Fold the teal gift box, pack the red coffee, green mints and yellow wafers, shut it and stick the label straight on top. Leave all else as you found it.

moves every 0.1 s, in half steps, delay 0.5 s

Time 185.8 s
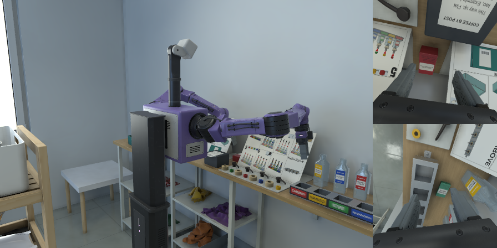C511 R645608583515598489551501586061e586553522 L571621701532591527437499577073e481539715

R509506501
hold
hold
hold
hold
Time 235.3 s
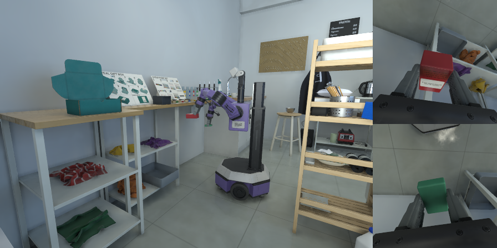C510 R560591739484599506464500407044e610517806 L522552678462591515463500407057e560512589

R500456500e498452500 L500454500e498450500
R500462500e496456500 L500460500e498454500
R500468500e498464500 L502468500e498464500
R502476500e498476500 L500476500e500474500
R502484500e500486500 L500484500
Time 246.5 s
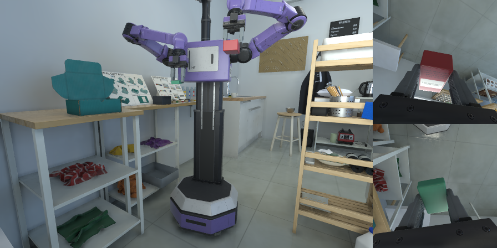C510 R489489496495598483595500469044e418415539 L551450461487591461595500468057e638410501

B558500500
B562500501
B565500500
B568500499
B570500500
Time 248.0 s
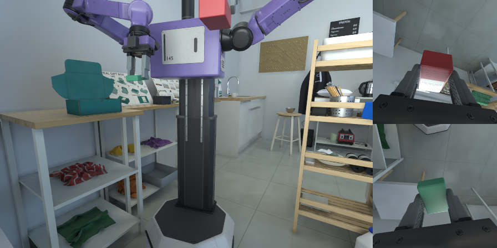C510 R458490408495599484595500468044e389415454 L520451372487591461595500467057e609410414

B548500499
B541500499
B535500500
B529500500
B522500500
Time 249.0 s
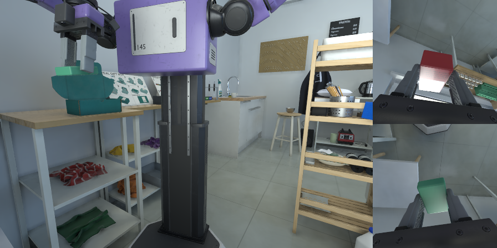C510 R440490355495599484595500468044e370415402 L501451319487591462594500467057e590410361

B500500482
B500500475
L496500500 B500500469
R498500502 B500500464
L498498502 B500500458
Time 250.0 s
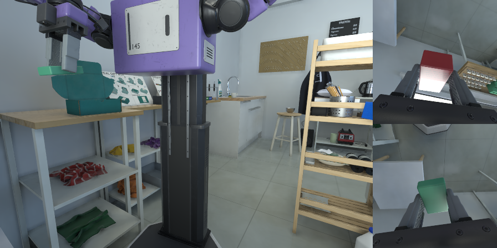C510 R428490358493599485590500456044e365415415 L485451315482591463590500456057e577409344

B500500430
B500500427
B500500424
B500500421
B500500419
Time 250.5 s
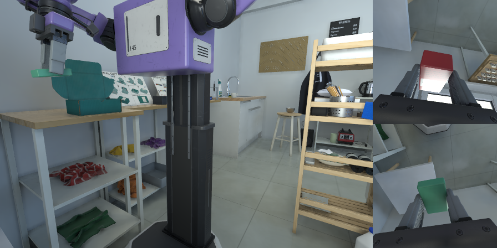C510 R415490370490599486580500440044e363415436 L463451317476591467580500440057e560409330

R500500502 B500500417
B500500415
B500500414
B500500414
B500500414
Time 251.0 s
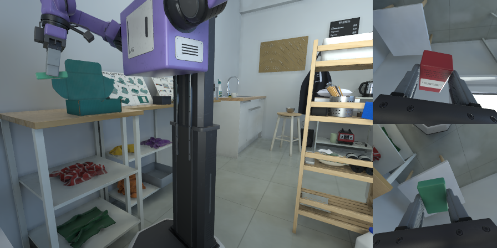C510 R398489395486599490558500419044e371415478 L428451330467591476558500418057e520409311

B500500414
B501500415
B501500417
B500500419
B500500420
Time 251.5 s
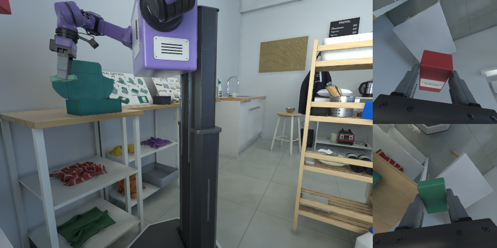C510 R391490422484599494532500405044e385415506 L400451352461591487532500405057e487409307

B500500423
B500500427
B500500430
B500500434
B500500438
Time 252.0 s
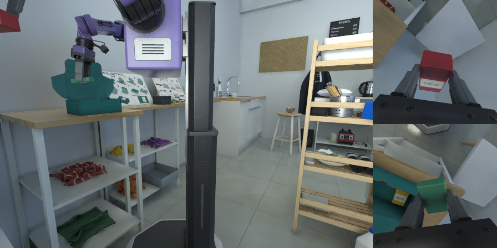C510 R391490453483599499501500400044e412415534 L378451383459591500501500400057e447409313

B500500443
B500500447
B500500453
R500498498 B500500458
B500500464
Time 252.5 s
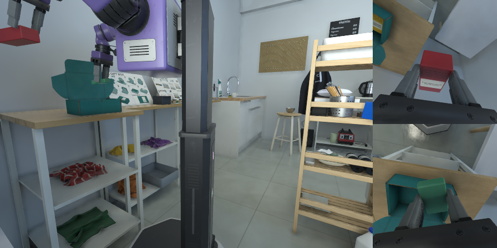C510 R400490478483599504474500403044e442415550 L368451414461591511474500404057e415409328

B500500469
R500500498 B500500475
L500500498 B500500481
B500500488
L500500496 B500500494
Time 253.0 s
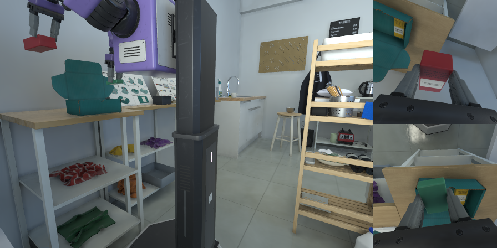C510 R410489495485599507455500411044e468415557 L366451439464591518454500411057e394409346

hold
hold
hold
L502498500
hold
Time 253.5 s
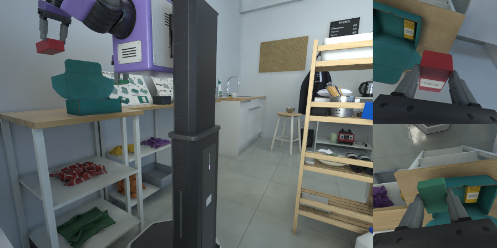C510 R415490500485599509448500414044e475415558 L367451447465591521448500415057e388410352

hold
R492502503
R449520517505506506500
R403542532507514509500e446526483
R381562540509516513500e431540477
R387574538507516513500e435548478
R415586531507510511500e446552481
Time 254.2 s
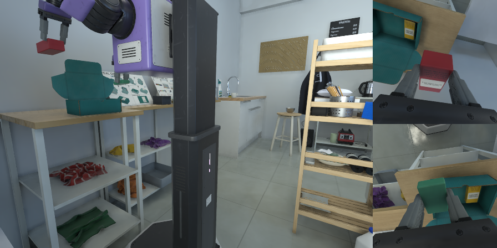C510 R415490500485599509448500414044e475415558 L367451447465591521448500415057e389410352

R442596524503506508500e456558486
R468602517e467560491
R483602512500502504500e475560494
R493586507e481548494
R496566502500500502510e487538495
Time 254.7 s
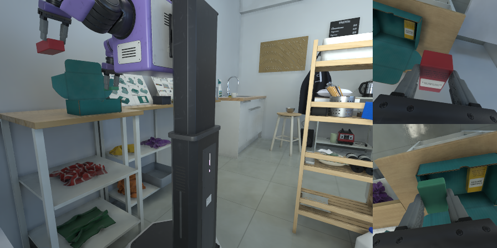C510 R396500506481597515441501419044e464421554 L367451447465591521448500415057e389410352

R500536500500500500507e494522497
hold
hold
R500494500
R500464500
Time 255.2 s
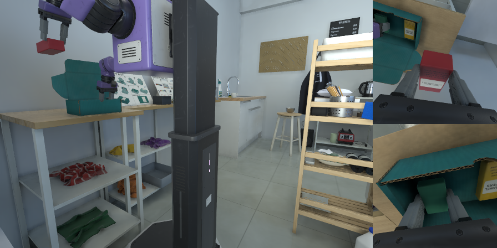C510 R388522510479596517438500421044e456433551 L367451447465591521448500415057e389410352

R502430498500498500500
R508398497500496502500e527448513
R514386495500492502500e536446516 L504504504
R520398498498480504500 L515530533500502502500
R522420504499466506500 L527562566502506502500
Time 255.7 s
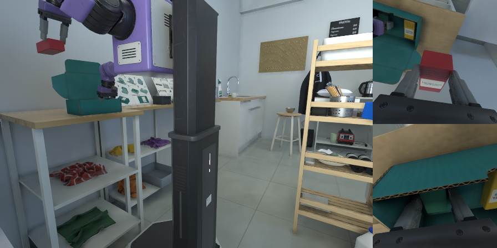C510 R388526510479596517438500421052e455436551 L367451447465591521448500415057e389410352

R527450511499450510500 L535584589502508502500
R528472519499438514500e584524552 L538590597502508504500e465476594
R530488519498432516500e592542553 L540590594502508504500e465484606
R530496519498428516484e593548547 L540588592504508504500e467492612
R526498517498428516500e590544537 L540588592504508502500e472498617
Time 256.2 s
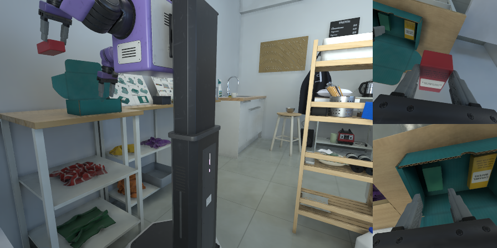C510 R389505509476596516443499418051e462426554 L368453448465591521448500415057e388409353

R522500516498426516500e585542528 L539590590504508502500e478508621
R518502516498426516500e576540520 L535590585504506502500e484518618
R516504514498426518500 L530590577504506502500e487528608
R514504515498428518500 L525588566e490536596
R513504513498426518500 L517588553502504502500e490542583
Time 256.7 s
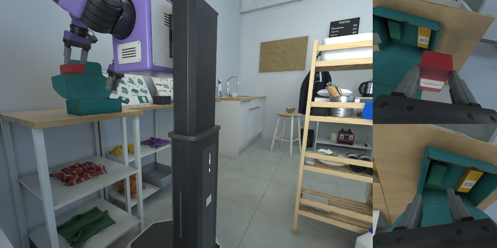C510 R396498513462592499487494401035e481430565 L375473469464590524443499418057e381403376

R514506515498426518500 L510588539
R511506513498430516500 L505586530
R507504509499452512500 L502576520502502500500
L501562512e493540527
L500548504
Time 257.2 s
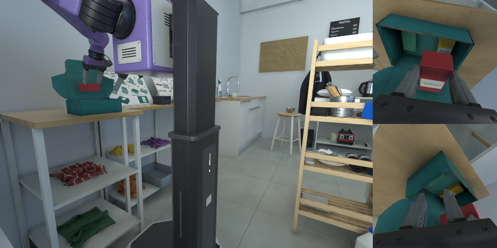C510 R400499517458586471549495413035e499440570 L383496489464589527439499421057e376409406

R502498498 L500540500
R502498498500500500500 L500534500
L500532500
L502522500
L500510500500500500513
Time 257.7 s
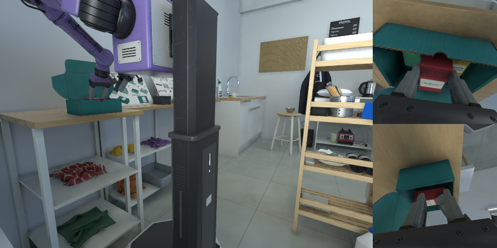C510 R402500519464582455579500438035e501443570 L384513495464589528438500421057e375419415

hold
hold
hold
hold
hold
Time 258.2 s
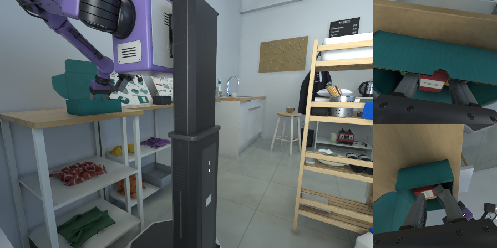C510 R402500519464582455579500438035e501443570 L384519495464589528438500421057e375422418

R500500500
hold
hold
hold
hold
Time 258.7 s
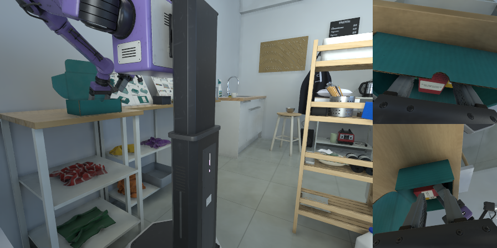C510 R402500519464582455579500438035e501443570 L384520495464589528438500421070e375422418

R502500500 L502498500
hold
R502500500
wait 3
L502462500e500480484
L502424496500498498480e505458471
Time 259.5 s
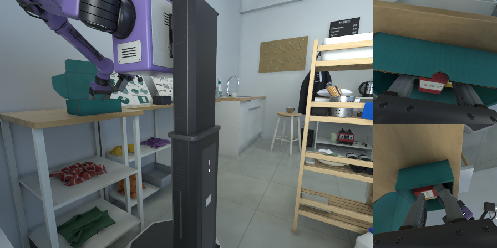C510 R403500519464582455579500438035e501443570 L384520495464589528438500421070e375422418

L498392484501494492500e502442441
L491388467502492484500e499446416
L475396450503486468500e490468384
L459412438505480453500e484498365
L445430429506472439500e483526357
L436440422507470431500e490542362
R500500500 L434444420507468427500e498550378
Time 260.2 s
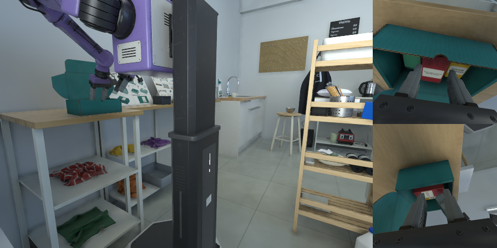C510 R403500519464582455579500438035e501443570 L384509494465590528439501421050e375416413

R498502498 L432442421509468427500e504548401
R486514481 L432440423509468427500e508542421
R472530467 L432440425506468425500e508538441
R472536467 L431442431506468425500
R482536480 L432444441506468425500
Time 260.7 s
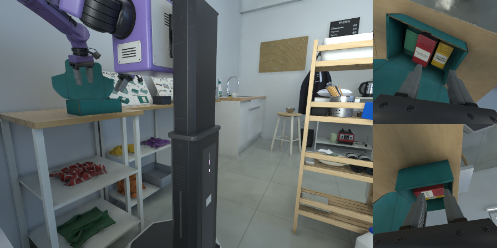C510 R403500519464582455579500438035e501443570 L373488478499596529462527412050e373418378

R493532493500500500500 L439450458509466427500
R500530500 L448454479509466427500
R502518502 L454464505507468427500
L459474528507468427500
L463484554509468427500
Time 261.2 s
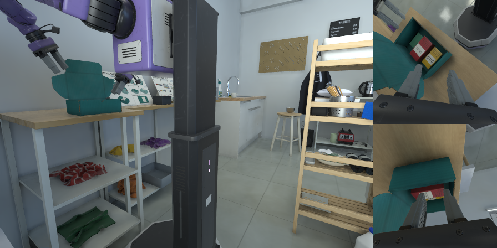C510 R399504515465582455579500438035e495444569 L360476463539583539501542409050e374425366

L469492573509466427500
L477500593509466427500
L485506606507468429500e484556560
L497508609506472441500e489548551
L513506605505478455500e494536541
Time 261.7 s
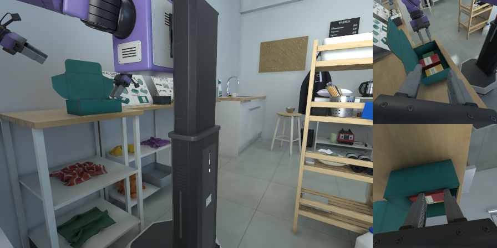C510 R398509513464582455579500438035e494445569 L347466460567545559550531419050e370431372

L534504597503486474500e497520530
L547502586501494488460e499506528
L540502558500498496460
L519500528500498498465
L505502508
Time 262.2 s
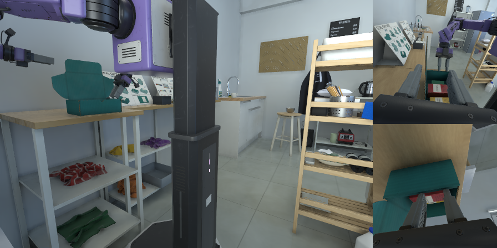C510 R398509513464582455579500438035e494445569 L343466481565506576576501435050e367442385

R500508500
hold
L502502502502500504500
L510502497516500518500
L517502490532500539500
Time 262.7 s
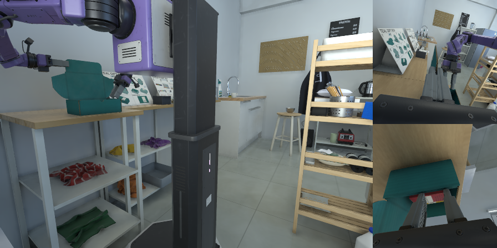C510 R398509514464582455579500438035e494445569 L350466495562500579579495438002e367442389

L526506483548500561500
L530512479560500576500
L532518479569500587500
L532526479574500595500
L528532479576500599500
